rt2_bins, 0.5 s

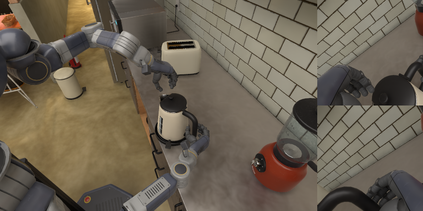R 612 -5 136, 17 96 -20, 98 -18 0, 32, tips 14 22 123, 21 67 125, 4 69 125, -13 72 121, -29 69 110. L 526 114 297, 4 0 -100, -100 -4 -4, 31, tips 15 -28 123, 21 -73 124, 4 -75 124, -12 -80 122, -28 -82 109. Camera 337 -421 769, 20 67 -71, 94 -33 -5

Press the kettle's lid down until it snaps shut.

0 120 82 143 128 128 128 96 128 125 128 128 132 128 128 133 128 128 133 128 129 132 128 94 126 161 128 128 128 124 128 130 128 128 128 128 128 127 128 128 128 128 128 128 128
